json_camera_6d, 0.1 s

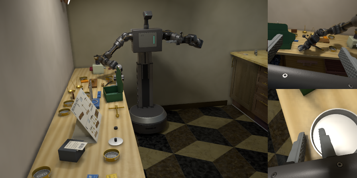R -163 -30 2439, -1 94 -34, -100 1 6, 26. L 375 -503 2444, -98 15 -10, -13 -22 97, 110. Base. Camera 1637, -3 -94 -35
{"right": {"position": [-0.163, -0.030, 2.439], "rotation": [-0.058, -0.345, -0.937, -0.998, 0.008, 0.058], "gripper": 0.026}, "left": {"position": [0.375, -0.503, 2.444], "rotation": [-0.119, -0.965, -0.233, -0.132, -0.217, 0.967], "gripper": 0.110}, "base": [0.000, 0.000, 0.000]}

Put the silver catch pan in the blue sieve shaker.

{"right": {"position": [-0.163, -0.030, 2.439], "rotation": [-0.058, -0.345, -0.937, -0.998, 0.009, 0.059], "gripper": 0.000}, "left": {"position": [0.375, -0.503, 2.444], "rotation": [-0.119, -0.965, -0.233, -0.132, -0.217, 0.967], "gripper": 0.110}, "base": [0.000, 0.000, 0.000]}
